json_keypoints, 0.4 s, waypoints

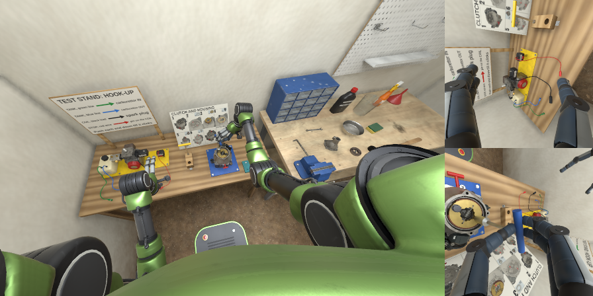R 600 -103 1102, -20 78 -59, -14 58 81, 7, tips 0 -13 144, 12 12 146, -12 12 147. L 448 247 1146, 76 5 -65, -64 -4 -76, 126, tips 0 75 145, 12 -74 147, -12 -74 147. Base. Head -12 58. Camera 103 -14 1833, 51 -11 -85, -21 -98 0
{"right": {"points": [623.0, -196.5, 1173.2, 601.5, -110.6, 1091.0, 597.6, -94.9, 1113.1], "thumb": [0.0, -12.6, 143.7], "index": [11.5, 11.8, 146.2], "middle": [-11.5, 12.0, 146.6]}, "left": {"points": [356.5, 241.1, 1223.9, 400.9, 244.1, 1090.7, 494.9, 250.6, 1202.3], "thumb": [0.0, 75.2, 145.4], "index": [11.5, -74.1, 146.5], "middle": [-11.5, -74.1, 146.5]}, "base": [0.0, 0.0, 0.000], "head": [-0.208, 1.014]}

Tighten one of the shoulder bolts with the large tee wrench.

{"right": {"points": [531.3, -160.0, 1172.9, 593.5, -94.5, 1093.3, 601.7, -85.8, 1109.3], "thumb": [0.0, 10.9, 130.8], "index": [11.5, -9.8, 135.7], "middle": [-11.5, -11.0, 135.6]}, "left": {"points": [355.0, 240.7, 1224.4, 399.6, 243.7, 1091.2, 493.5, 250.3, 1202.9]}}
